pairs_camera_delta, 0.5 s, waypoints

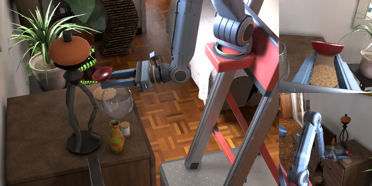R -124 -43 1678, -98 13 15, 4 -59 80, 44. Camera 1014, -4 -80 -59

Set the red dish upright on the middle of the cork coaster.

position x=+6 y=+29 z=+22 rotation rx=-0.2 ry=+2.3 rz=-2.4 grip=-1
